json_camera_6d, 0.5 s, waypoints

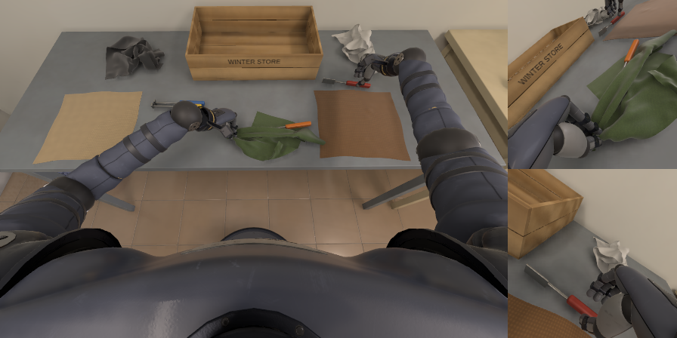R 407 -350 772, -10 26 96, 4 -96 27, 28, tips 15 25 124, 21 68 126, 4 68 125, -12 69 121, -28 71 109. L -75 -118 688, 12 45 88, -50 80 -34, 0, tips 15 -40 125, 22 -52 126, 4 -50 126, -13 -47 122, -28 -49 109. Base. Head 0 66. Camera 597, 0 -41 -91
{"right": {"position": [0.407, -0.350, 0.772], "rotation": [-0.994, -0.069, -0.083, 0.044, -0.963, 0.266], "gripper": 0.028, "thumb": [0.015, 0.025, 0.124], "index": [0.021, 0.068, 0.126], "middle": [0.004, 0.068, 0.125], "ring": [-0.012, 0.069, 0.121], "little": [-0.028, 0.071, 0.109]}, "left": {"position": [-0.075, -0.118, 0.688], "rotation": [0.856, 0.405, -0.322, -0.504, 0.796, -0.337], "gripper": 0.000, "thumb": [0.015, -0.040, 0.125], "index": [0.022, -0.052, 0.126], "middle": [0.004, -0.050, 0.126], "ring": [-0.013, -0.047, 0.122], "little": [-0.028, -0.049, 0.109]}, "base": [0.000, 0.000, 0.000], "head": [0.001, 1.150]}

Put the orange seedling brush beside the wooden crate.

{"right": {"position": [0.356, -0.327, 0.722], "rotation": [-0.998, -0.017, -0.057, -0.001, -0.951, 0.309], "gripper": 0.028, "thumb": [0.016, 0.025, 0.124], "index": [0.021, 0.069, 0.126], "middle": [0.004, 0.067, 0.125], "ring": [-0.012, 0.068, 0.122], "little": [-0.028, 0.070, 0.109]}, "left": {"position": [-0.075, -0.118, 0.689], "rotation": [0.856, 0.405, -0.322, -0.503, 0.796, -0.337], "gripper": 0.000, "thumb": [0.017, -0.060, 0.117], "index": [0.019, -0.039, 0.121], "middle": [0.005, -0.044, 0.123], "ring": [-0.013, -0.047, 0.122], "little": [-0.028, -0.049, 0.109]}, "base": [0.000, 0.000, 0.000], "head": [0.000, 1.150]}
